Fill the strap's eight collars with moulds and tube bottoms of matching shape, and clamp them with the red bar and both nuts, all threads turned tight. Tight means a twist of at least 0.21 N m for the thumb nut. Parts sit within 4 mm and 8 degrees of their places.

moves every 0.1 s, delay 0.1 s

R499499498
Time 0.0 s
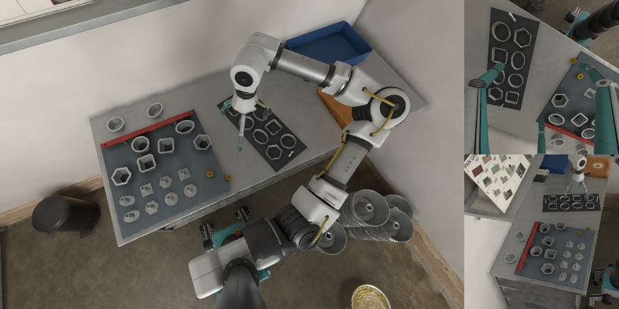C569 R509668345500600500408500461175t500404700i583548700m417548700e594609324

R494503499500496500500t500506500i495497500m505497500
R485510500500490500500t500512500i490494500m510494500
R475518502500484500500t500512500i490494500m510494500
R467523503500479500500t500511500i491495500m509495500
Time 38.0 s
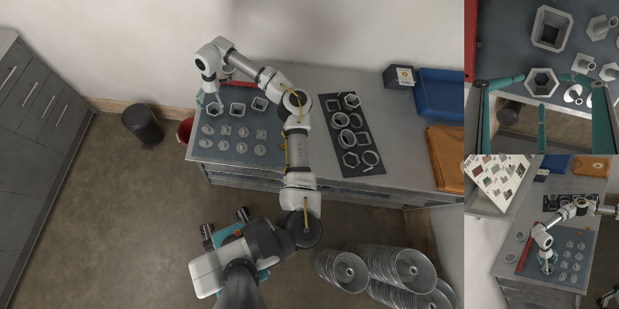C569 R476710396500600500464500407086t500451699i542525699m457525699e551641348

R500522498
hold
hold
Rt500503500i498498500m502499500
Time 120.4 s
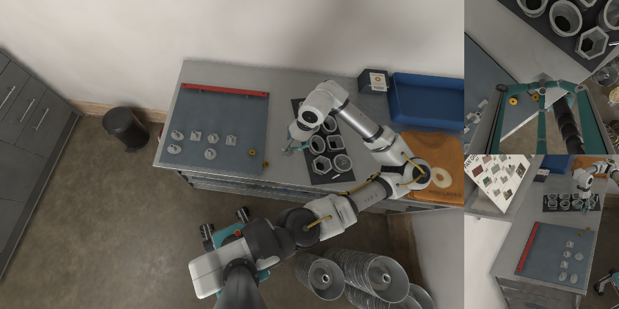C569 R562696334500600500517500402013t500490699i512507699m487508699e634650288

R575499476500504500500e517493411
R575500475500504499500e511479408
R569506477500504499500e504467413
R560513480e498465425
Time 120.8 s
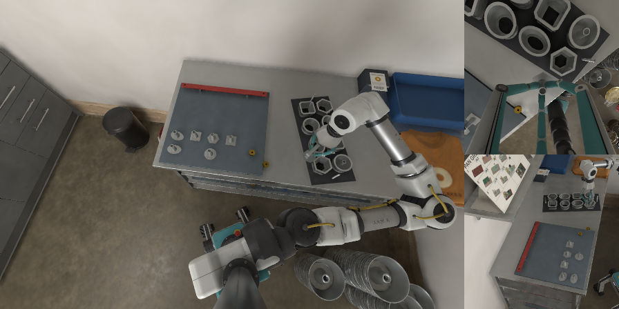C569 R586696327499600500513500401013t500490699i512507699m487508699e640649262

R542522486500502499500
R525526491
R511521496501501499500
R504512498
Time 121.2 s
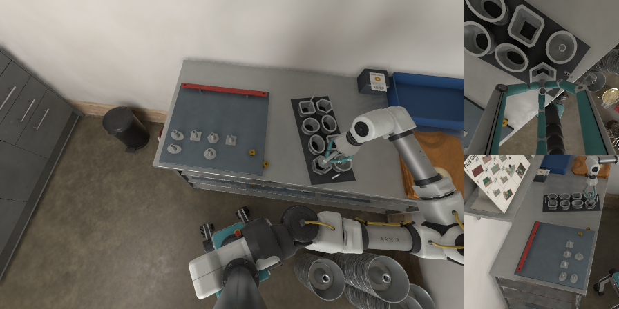C569 R601702323500600499511499401013t500490699i512507699m487508699e640641244

hold
hold
hold
hold
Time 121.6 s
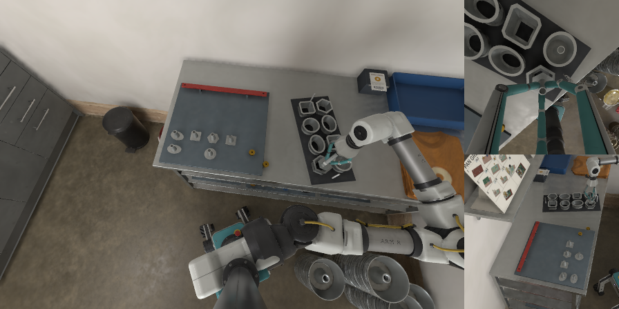C569 R603705322500600500510500400013t500490699i512507699m487508699e639640241

hold
hold
R498498500
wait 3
R499499499
hold
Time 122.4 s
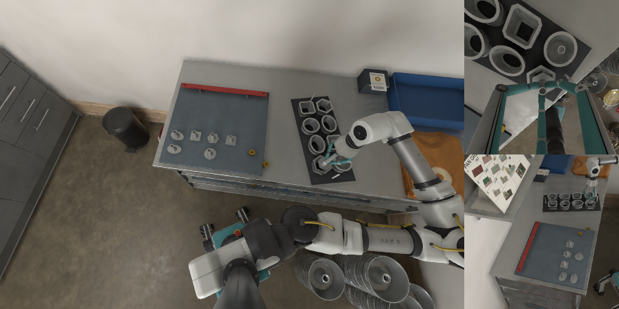C569 R602705323500600500510500400013t500490699i512507699m487508699e639640242

hold
R498508500
R497517501
R497524501501499500500
R498526500502497499500
R499525499e500505495
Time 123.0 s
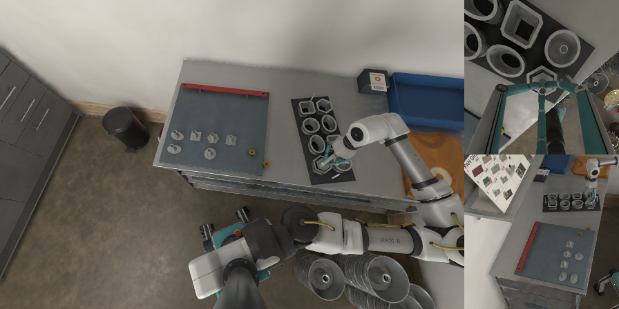C569 R602709323500600500510500401013t500490699i512507699m487508699e639640242

R499522498t500507498i490495496m511494496e500505497
R499516499t500502499i497498499m504498499
R499508499501500500500t500499500i501500500m499500500
Rt500499500i501501500m499501500
